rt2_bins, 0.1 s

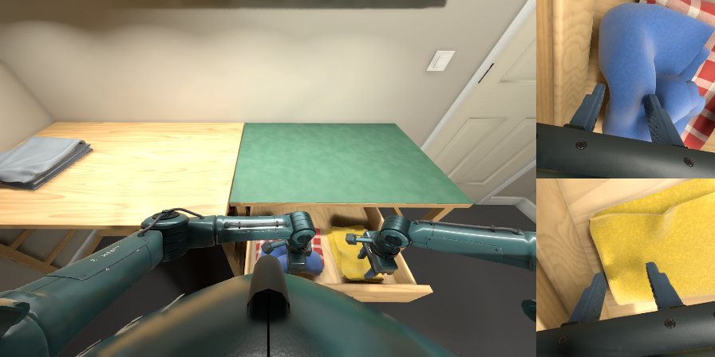R 327 -316 697, -4 1 -100, 100 -1 -4, 50. L 334 -75 704, -5 3 -100, 100 -1 -5, 50. Base. Head 0 45. Camera 111 0 1316, 71 0 -71, 0 -100 0

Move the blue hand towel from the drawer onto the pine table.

0 126 128 132 128 128 128 139 126 128 132 128 128 128 139 128 128 128 128 128
